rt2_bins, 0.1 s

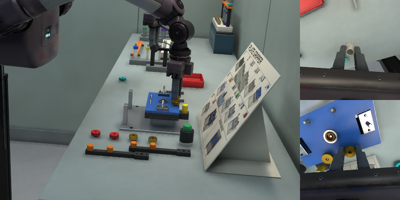R 566 -17 84, 0 0 -100, 19 98 0, 23. L 441 305 183, 0 0 -100, -35 -94 0, 17. Base. Camera 652 -1411 525, -12 94 -32, 99 14 6

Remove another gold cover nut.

0 128 128 128 129 128 171 255 128 128 128 128 128 128 255 128 128 128
